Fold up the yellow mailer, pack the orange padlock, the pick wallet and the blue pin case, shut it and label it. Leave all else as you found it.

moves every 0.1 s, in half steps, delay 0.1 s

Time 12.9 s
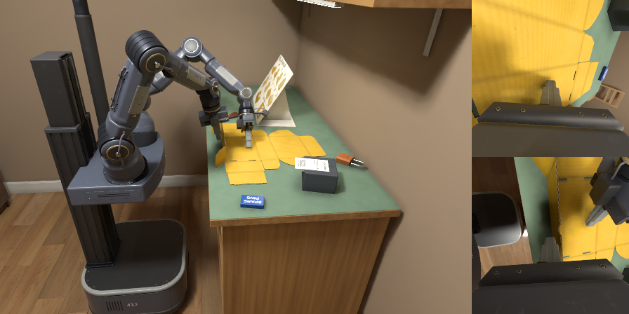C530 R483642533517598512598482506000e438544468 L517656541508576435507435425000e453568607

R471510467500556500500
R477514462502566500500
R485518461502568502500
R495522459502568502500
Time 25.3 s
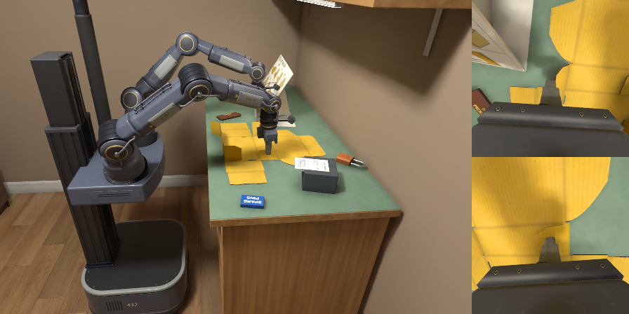C530 R536656528506599513511512401000e470569483 L529644582507600501512500401000e451560591

L505510438488500499500
L505522442488500499500
L504532448490500499500
L504536456490500499500
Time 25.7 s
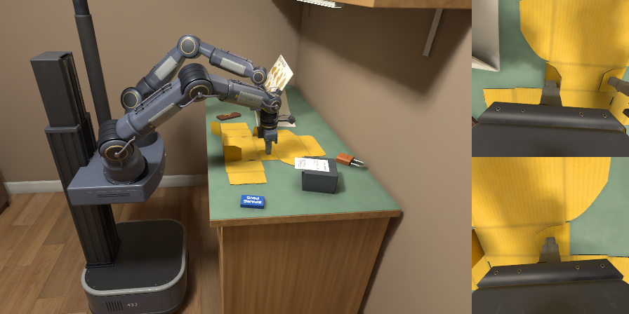C530 R536656528506599513511512401000e470569483 L531647569508599492511491401000e453562588

L503538468
R496506500 L502536480
R497486494500498502500 L499530488
R497464486 L498520496
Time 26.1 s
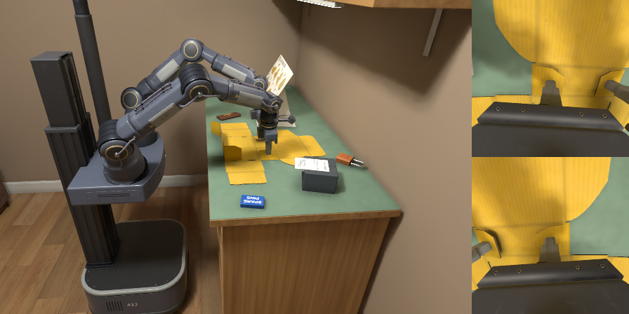C530 R536656528506599513512512401000e470569483 L532655563508599489511488401000e456566586

R501446470496500500500 L498508500
R504446458492500497500 L498506500
R507454446490500497500
R507460438488502499515 L498502502
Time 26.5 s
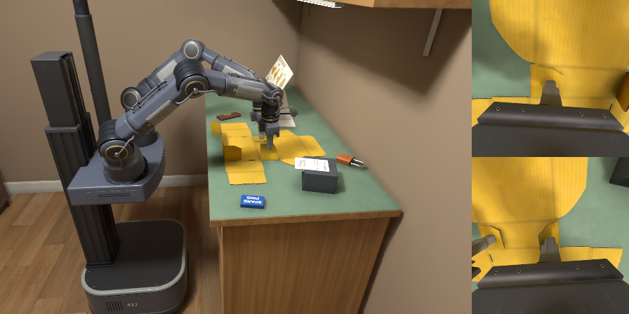C530 R537646521506599509512508401000e467566480 L532656563508599489511488401000e457566586

R504462448490502501500 L497484508
R501464470494500501530 L495464516
R496476504496500502500 L493448530504500498500
R495490530496500502513 L492446544508500499500
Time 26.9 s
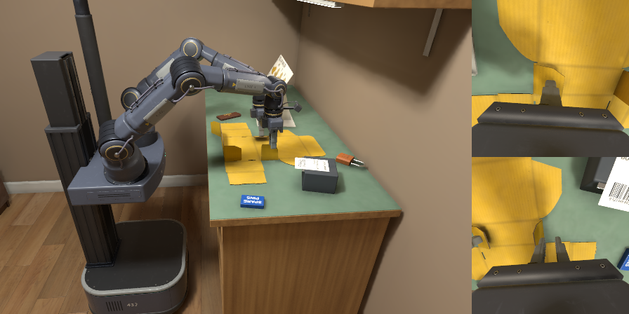C530 R538638512506600503512503401026e465563478 L531651565508599489511488401000e456565587

R495504538496500502500 L493454558512500501500
R495510530496500504500 L491460563512500503517
R499524516497500508500 L490460551509500511500
R499538506499500512500 L485460531504500518534
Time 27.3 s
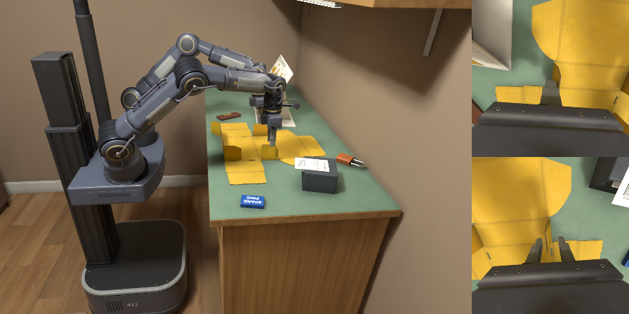C530 R537639519503600500511500401032e466565483 L530642577506600496511496401000e452561589

R500542500499500512500 L476472496502500524500
R498530500499500508497 L465488467500500524523
R496516498500500504497 L465496461500500524500
R496504498500500502497 L472500470500500522500
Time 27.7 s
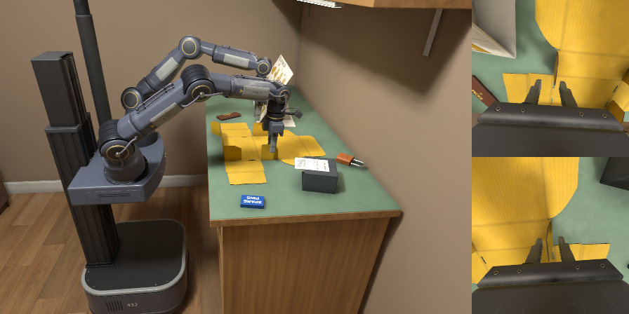C530 R537647519496600500511500401032e471571486 L525637575490599497512499401036e454563588

R498500500500500500497 L485500483501500514500
R500498502500500500497 L493500493
R498498500
hold
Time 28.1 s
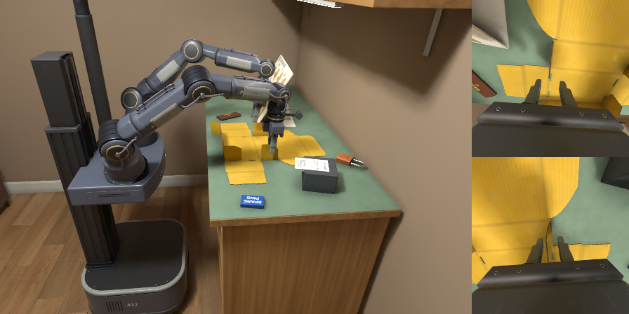C530 R538647519495600500511500401029e471571486 L522637572481598498512500401036e457566585

hold
R498498500
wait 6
R496506498500500502487
R496512496500500504471
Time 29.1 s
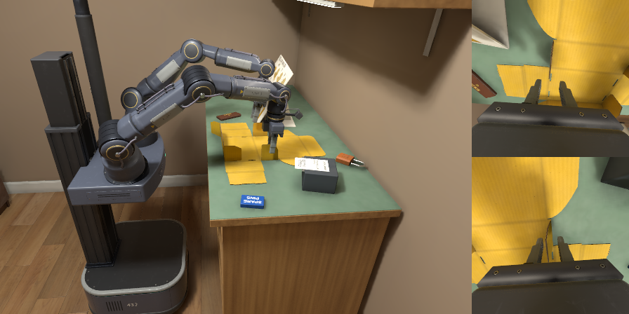C530 R537647519495600500512500401029e471571486 L522637572481598498512500401036e457566585

R496510496
hold
hold
hold
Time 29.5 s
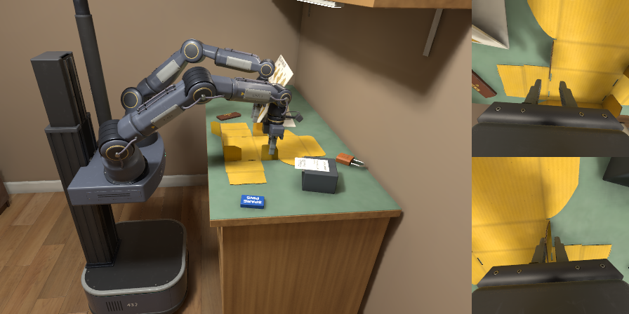C530 R537649518493600499511500401009e472572486 L522637572481598498512500401036e457566585

hold
R498498500500500498500
R494494499501500486500 L496504500
R490490499502500472500 L496508500
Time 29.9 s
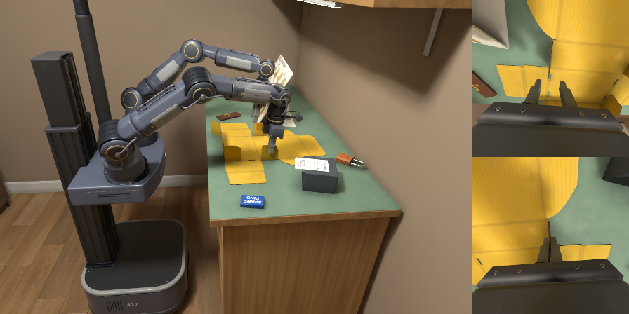C530 R537649518494600500511500401002e472572486 L522637572481598498512500401036e457566585

R486488497503500462500e451438466 L496512500
R482486496504500456500 L494516499
R480488496506500454500 L494518499
R480490498506500452500 L494516499500500500493
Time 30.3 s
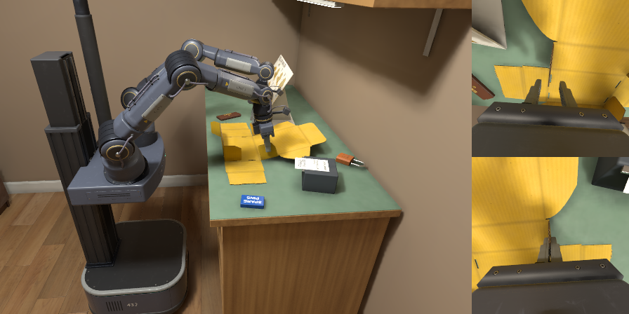C530 R534647518522597502511499401002e461559479 L522640572481598498512500401036e457566585

R480490498506498452500 L494516499
R482492500504498456500 L496512500500500500486
R484496499503500460500 L498508500
R484496501503500466500 L498506500500500500477
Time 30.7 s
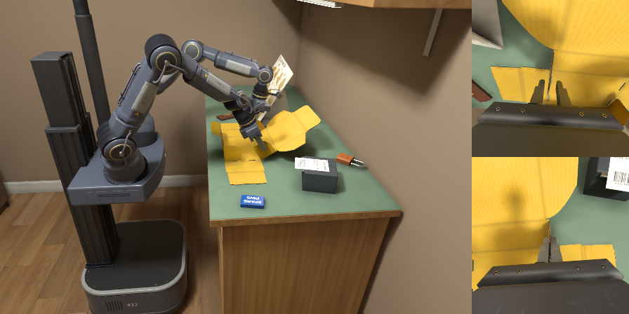C530 R530645517553585505511500401002e448548480 L521644572481598498512500401022e457566585

R488498501504498480500
hold
hold
R500498502498500498518
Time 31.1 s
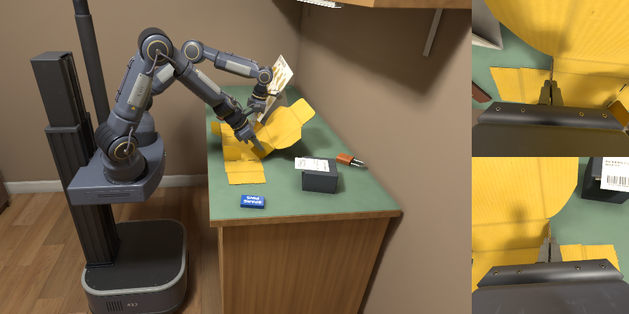C530 R529645517562578507511500401002e441544488 L521644572481598498512500401002e457567585

hold
hold
hold
R496492498500500500520 L498500500498500496500
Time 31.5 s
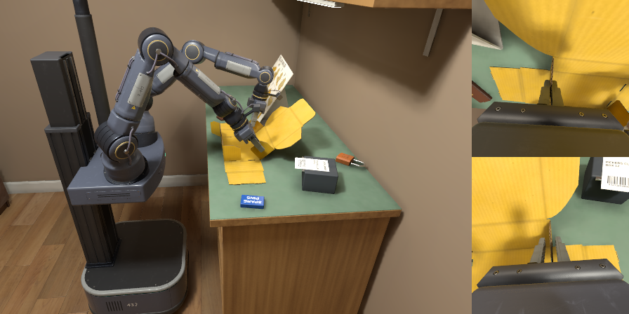C530 R529645518563578507511500401020e441544490 L521644572480598498511500401002e458567585

R472464496 L496500500501500492500
R451440486500500502492 L492500499501500484500
R462448453499500514500 L486500499502500472500
R489478415498500528473 L482502498503500462500
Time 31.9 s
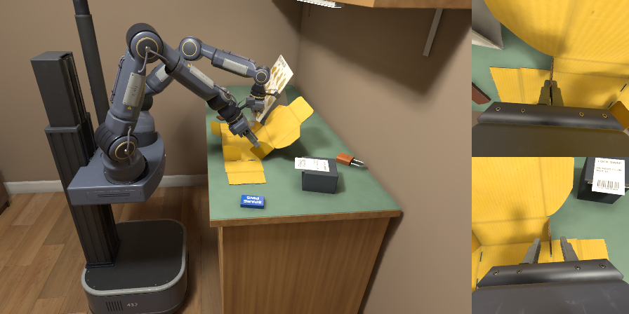C530 R522637515561579507511500401039e435541483 L520644572487599499511500401002e455564586

R500496388497500536500 L480506498506500454500
R496506379497500538483 L478508498506500452500
R486524380497498538500 L480510498506500454500
R480546384495498538500 L480512498506500454500
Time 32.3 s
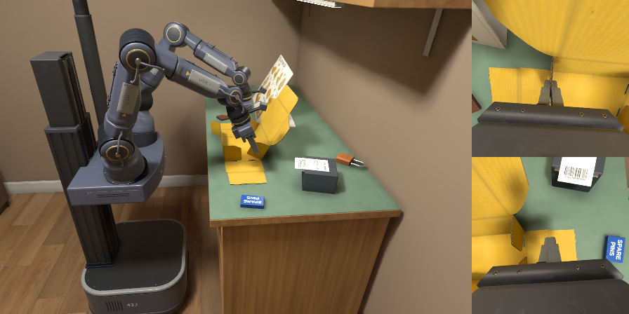C530 R522636492539592504511500401000e435543465 L516646571520598502512500401002e440551588

R474564403495500536500 L482514498506500456500
R473572421495500536500 L482516498505502460500
R478570452495500536500 L484516497505502468500
R484560475495500534500 L486514497504500476500
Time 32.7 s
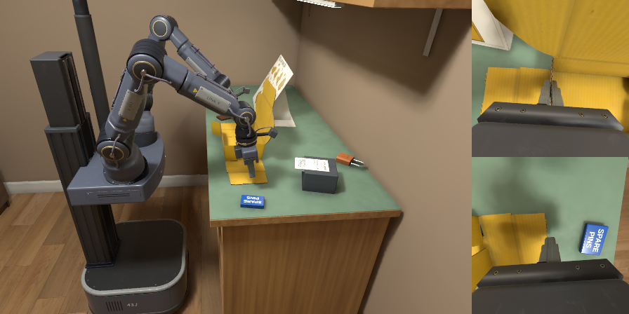C530 R516650472513599502511500401000e442549458 L513648571550587506512500401002e429543582

R491536491496500522500 L492510499501500488500
R496510498 L496506500
hold
hold
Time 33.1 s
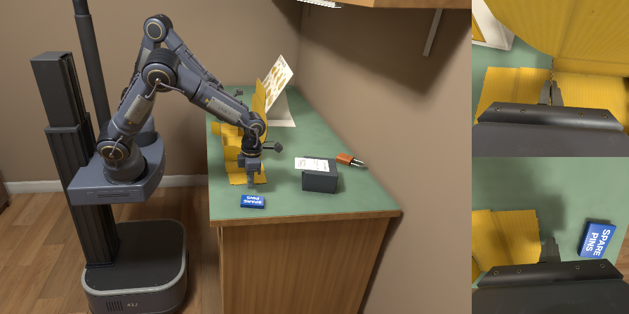C530 R515657470500600500511500401000e451554459 L511649570558582506512500401002e425542571

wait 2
R499502508
R499506514
R498504518
R496498518
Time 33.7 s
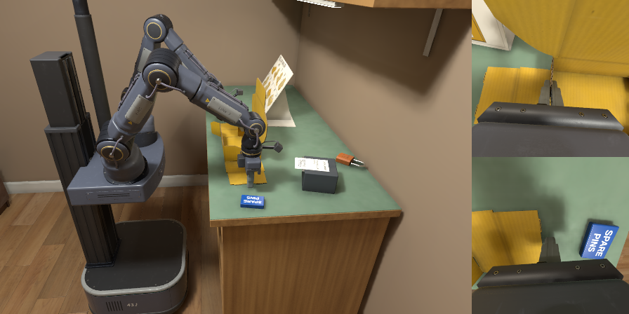C530 R515658472500600500511500401000e452554460 L511649570558582506512500401002e425542571

R497494514
R497490506
R497484506
R497478508
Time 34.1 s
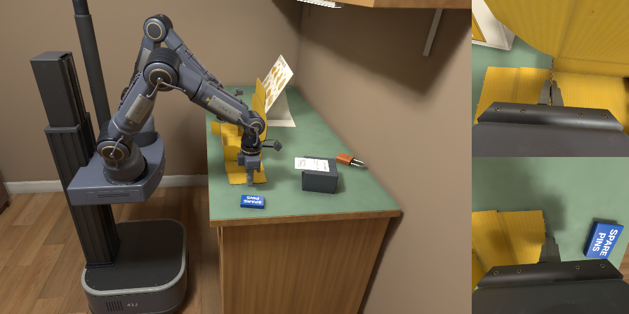C530 R515657474500600499511499401000e452554461 L511649570557582507512500401002e426542571

R499466512
R498456518
R498454526
R495456532
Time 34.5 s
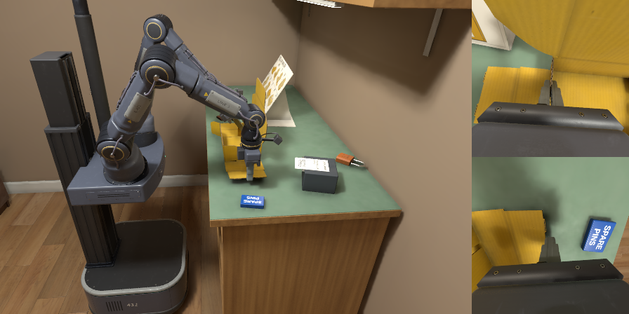C530 R515651475500600499511499401000e449552461 L511649571557582507512500401002e425542571

R495462536
R495472532
R500490502
R503510470
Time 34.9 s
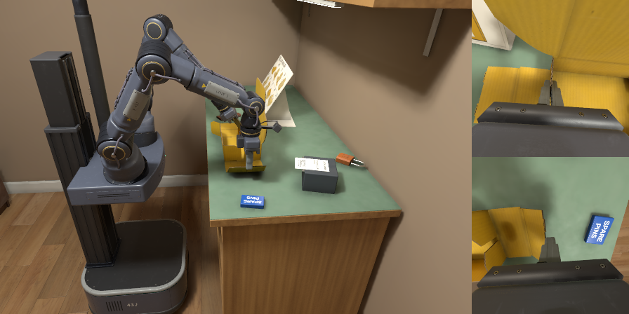C530 R514643480500600499511499401000e446550463 L511649571557582507512500401002e426542571

R504538456
R503556462
R502560480
R498548498
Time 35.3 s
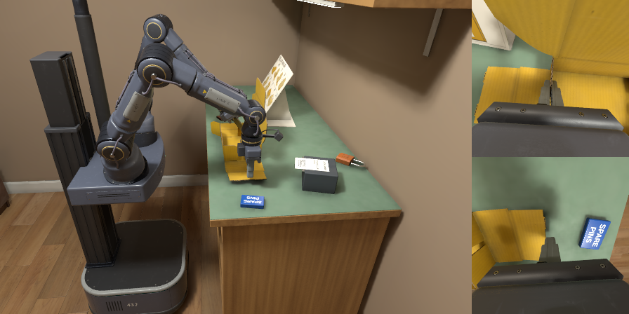C530 R515650473500600500511500401000e449552460 L511649571557582507512500401002e425542571

R497524510
R497496516
R496468524
R495452530
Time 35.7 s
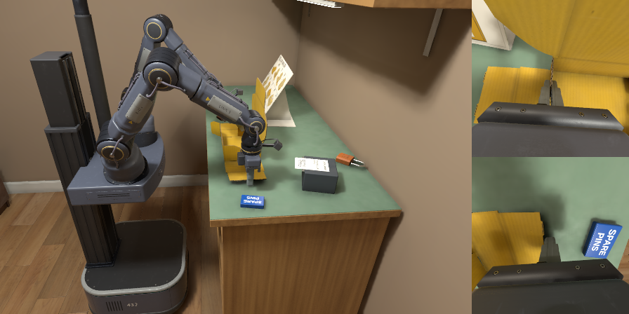C530 R515656474500600500511500401000e451554461 L511649571557582507512500401002e425542571

R494448542
R494454552502500500511
R494476548
R494498542502498500522
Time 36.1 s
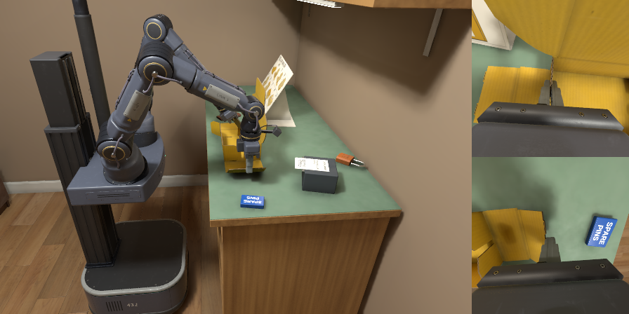C530 R514645481500600499510499401000e447550463 L511649571557582507513500401002e426542571

R494498546
R494482546502500500532
R492460549
R492448551500500500514
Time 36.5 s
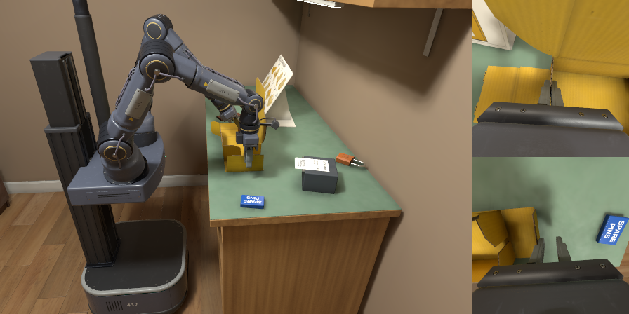C530 R513643490500600500511500401033e447549466 L511649571557582507512500401002e425542571

R493450556
R493460564500500500511
R490478569
R490494573
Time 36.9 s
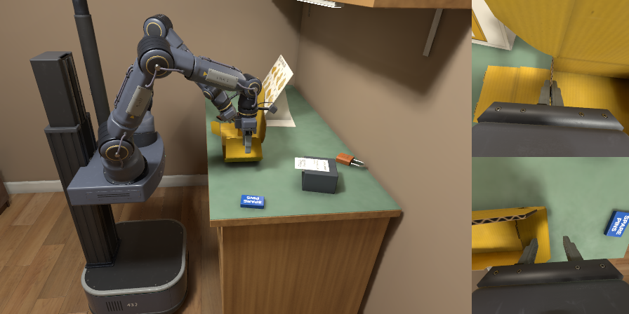C530 R512634501500600500511500401055e445548470 L511649571557582507512500401002e425542571

R490510573
R492520570500500498500
R500534550501500486500
R505544533504500474500
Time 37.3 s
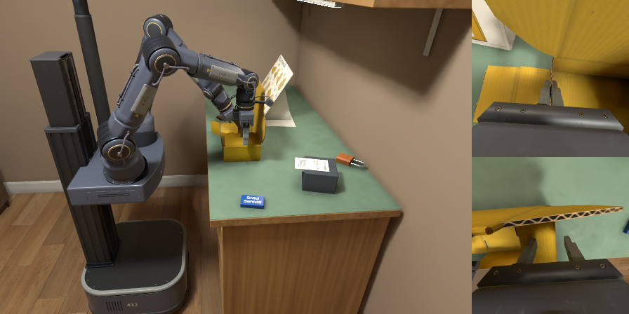C530 R510635516500600500511500401055e448549477 L511649571557582507512500401002e425542571

R505540514504500474500
R502530504504500480500
R498516500501500488500
hold
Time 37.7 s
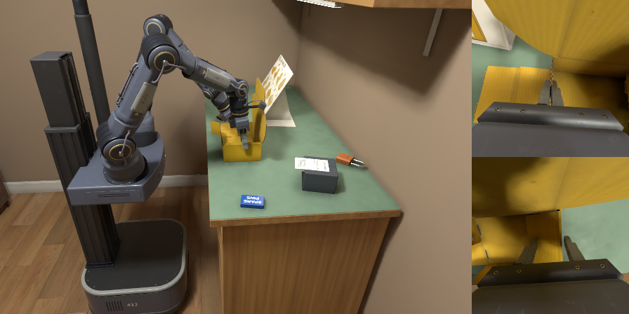C530 R511643520517599502511500401055e446547479 L511649571557582507512500401002e426542571

hold
hold
R500510498501500494500
R500520496501500486489
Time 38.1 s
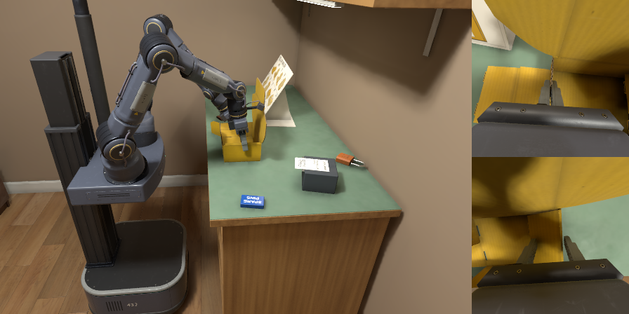C530 R511644520519598502511500401055e446547479 L511649571557582507512500401002e425542571

R501528492502500478500
R501530488502500472485
R501532488503500468500
R499526494503500470475
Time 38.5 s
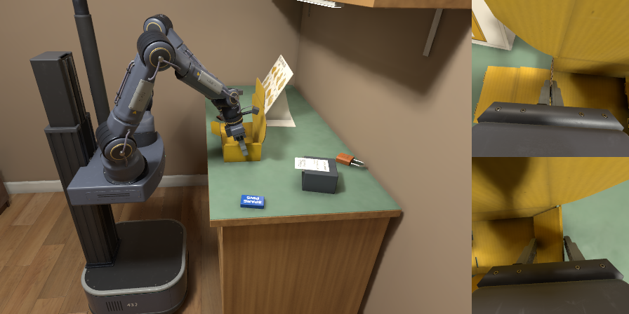C530 R512649519534594504511500401051e443545480 L511649571557582507512500401002e425542571

R497514494502500482500 L500504500
R497504490501498494481
R499502486
R499500492
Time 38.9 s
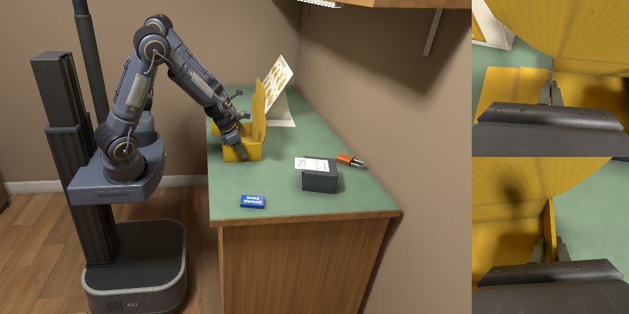C530 R512653516547588505511500401016e439543485 L511649571557582506512500401002e426542571

R499500494500500500496
hold
hold
hold
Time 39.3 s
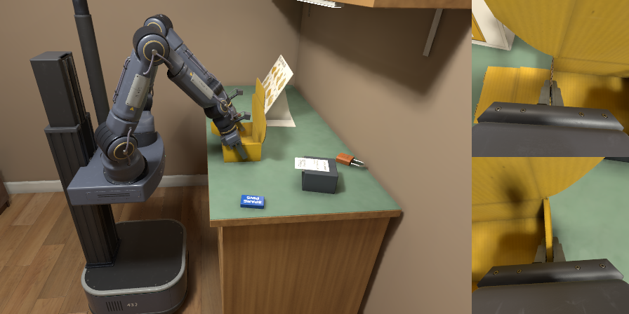C530 R512653515547588506511500401009e439543484 L511649571557582506511500401002e426542571

hold
R498508500
R498516502
R498522502
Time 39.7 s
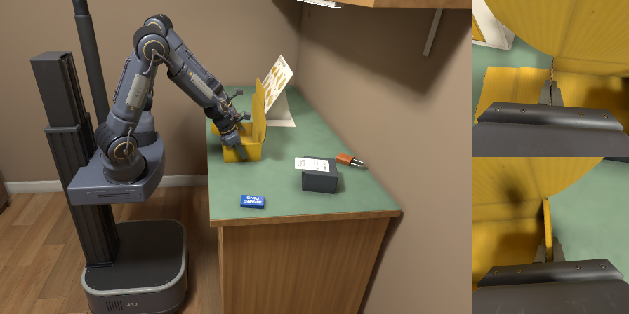C530 R512653515547588505511500401009e439543485 L511649570557582506511500401002e426542571

R498530502
R498534502
R498536502
R498538502
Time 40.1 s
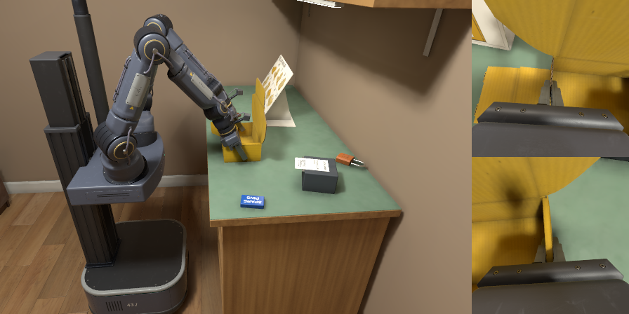C530 R512654515548588505510500401009e440544487 L511649570557582506512500401002e426543571

R498538502
hold
hold
L500500500500500500500
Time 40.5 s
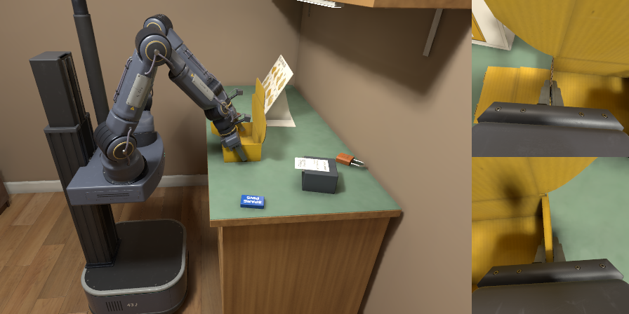C530 R512655515546588505510500401010e441544486 L511649570558582506512500401002e426543571

hold
L502500500
hold
R500528502 L502500500500500500518
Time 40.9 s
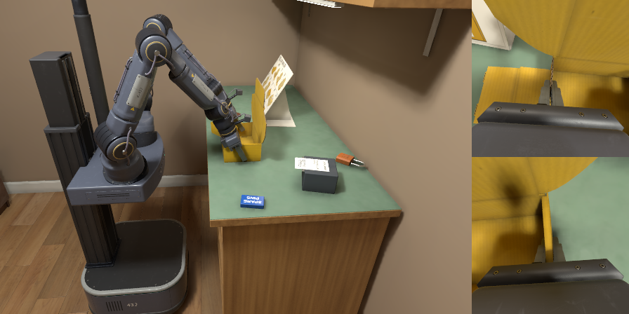C530 R512655515546589505510500401009e441544486 L511649571558581507512500401002e426543571

R500518502
R500512502 L494490499500500502520
R500510502 L476466498
L456442498501500506500
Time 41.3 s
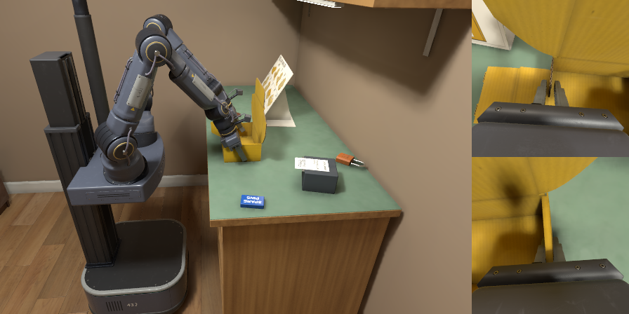C530 R512655515546589505510500401009e441544486 L511649570557582507512500401021e425542572

L442426499504500520500
L430432500507498533488
L406460500507498539500
L386490498507498541478
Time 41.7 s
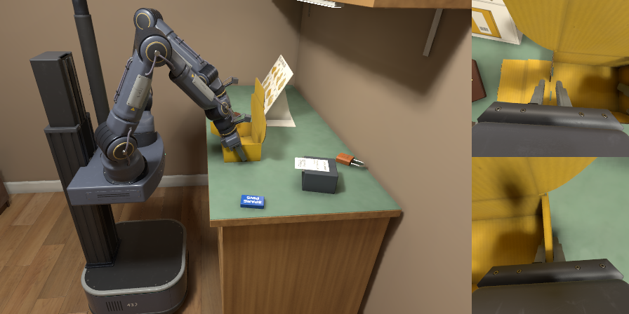C530 R512655516546589505511500401009e441544485 L500635570546588509512504401022e412537585

L386518500507496541500
L404544500507496537500
L440574499507498531500
L472592500504500520500
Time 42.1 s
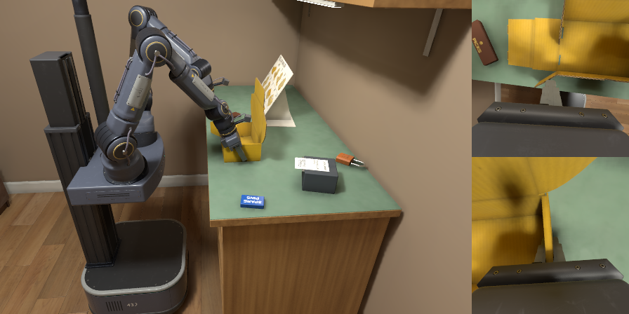C530 R512655516545589505511500401009e441544485 L477638570520597514512512401000e407536590

L490586501501500510500
L496562502
L498528500
hold
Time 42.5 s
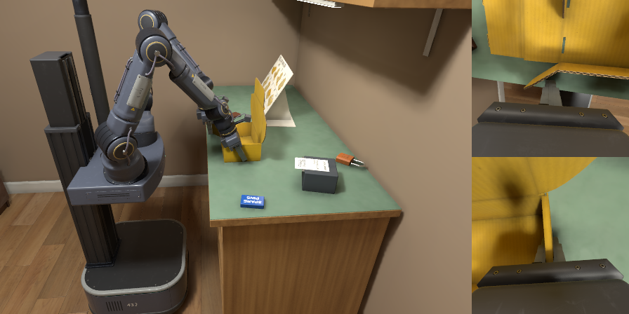C530 R512655516545589505512500401009e441544485 L474655570510598516511515402000e419539581

hold
hold
L508500519493498493500
L519500538485498487500
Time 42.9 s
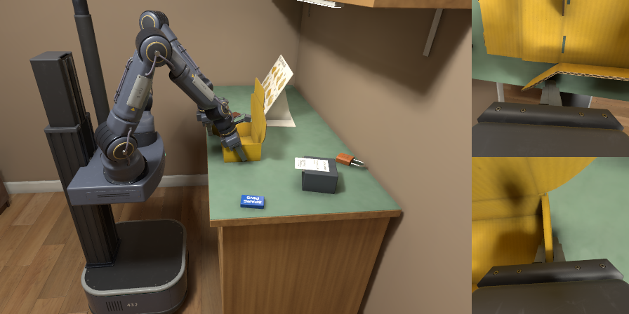C530 R512655516545589505512500401009e441544485 L474656570511598515511514402000e420539581

L532500545479500486500
L543498534477502492500
L550498522476502498500
L549498508476502504500
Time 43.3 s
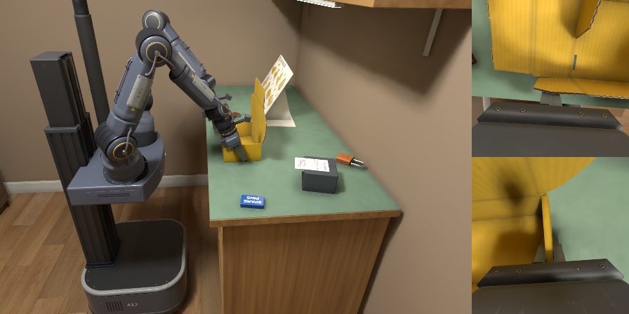C530 R511655516545589505511500401009e441544485 L482656579518598500512498401000e419540592

L549500492477502510500
L552500478479502514500
L543500462486502519500
L532498453492502523500
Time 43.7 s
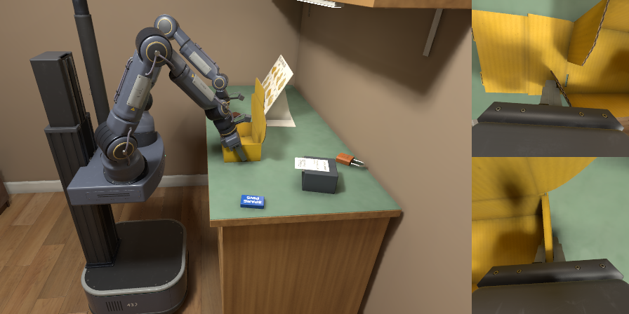C530 R511655515545589505511500401009e441544485 L493656576509598484511483402000e429545598

L521498448498502524500
L508498451502502524500
L494498449508502521500
L482500452515502517500
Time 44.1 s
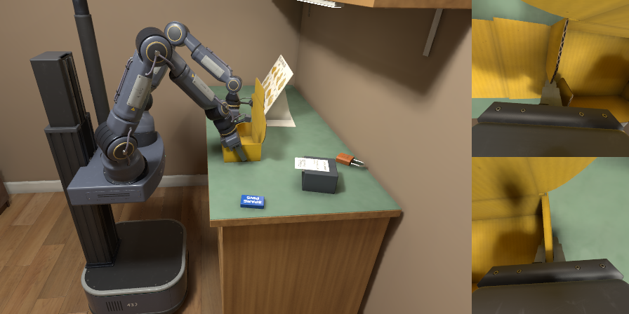C530 R511655515545589505511500401009e441544485 L496656566491598483513484402000e440551593

L470500457517502513500
L465500467515500509500
L474500480509500507500
L489500493
